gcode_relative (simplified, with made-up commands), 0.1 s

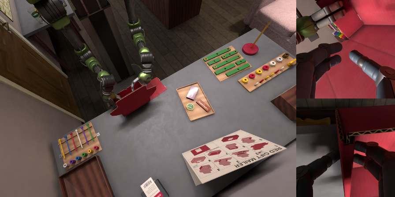R 506 -193 818, 26 16 -95, -11 98 14, 17, tips 0 -15 143, 12 20 145, -12 17 145. L 530 -32 919, 23 -88 -41, 67 45 -60, 11, tips 0 15 145, 12 -14 147, -12 -14 147. Base. Camera 1036 -99 1813, -41 11 -91, 49 86 -11

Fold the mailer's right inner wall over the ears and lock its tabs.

T1 G91 G1 X-0.4 Y-1.0 Z-0.2 A0.0 B0.0 C0.0 S1.9
T2 G91 G1 X0.4 Y-6.5 Z-0.6 A0.3 B3.1 C1.4 S11.7
